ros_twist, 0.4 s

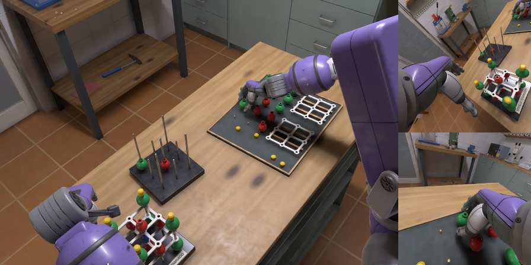R 500 -582 39, 35 11 -93, 46 -88 7, 46, tips 15 17 125, 24 77 126, 6 78 125, -10 41 65. L 645 132 277, 0 0 -100, -62 79 0, 96, tips 15 12 123, 21 -106 124, 4 -106 125, -13 -107 122. Base. Camera 246 419 978, 28 -63 -73, -93 -35 -6

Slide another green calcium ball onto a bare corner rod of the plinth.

right_twist: {linear: {x: 0.000, y: 0.000, z: 0.000}, angular: {x: 0.00, y: 0.00, z: 0.00}}
right_gripper: {position: 0.028}
right_thumb: {thumb_x: 0.000, thumb_y: 0.017, thumb_z: 0.000}
right_index: {index_x: 0.000, index_y: -0.017, index_z: 0.000}
right_middle: {middle_x: 0.000, middle_y: -0.017, middle_z: 0.000}
right_ring: {ring_x: 0.000, ring_y: 0.000, ring_z: 0.000}
left_twist: {linear: {x: 0.000, y: 0.000, z: 0.000}, angular: {x: 0.00, y: 0.00, z: 0.00}}
left_gripper: {position: 0.096}
left_thumb: {thumb_x: 0.000, thumb_y: 0.000, thumb_z: 0.000}
left_index: {index_x: 0.000, index_y: 0.000, index_z: 0.000}
left_middle: {middle_x: 0.000, middle_y: 0.000, middle_z: 0.000}
left_ring: {ring_x: 0.000, ring_y: 0.000, ring_z: 0.000}
cmd_vel: {linear: {x: 0.000, y: 0.000}, angular: {z: 0.000}}
